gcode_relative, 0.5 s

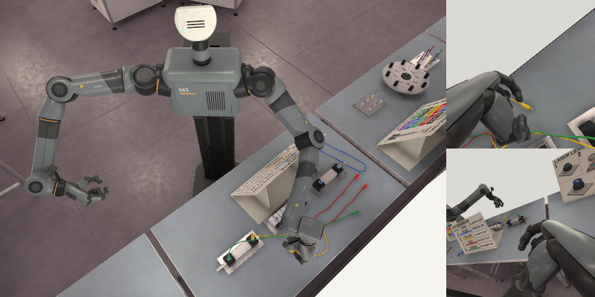R 429 -368 293, -64 63 -44, 75 62 -22, 12, tips 17 27 107, 26 66 109, 6 44 75, -13 40 67. L 588 361 135, -38 -35 -85, -64 -57 52, 12, tips 17 -26 108, 26 -67 109, 6 -44 75, -13 -40 66. Base. Camera 893 156 1314, -53 -7 -84, -6 100 -4

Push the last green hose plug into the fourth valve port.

T1 G91 G1 X0.0 Y0.0 Z0.0 A0.0 B0.0 C0.0 S11.9
T2 G91 G1 X-46.9 Y90.6 Z-10.4 A29.0 B0.7 C-1.8 S12.9
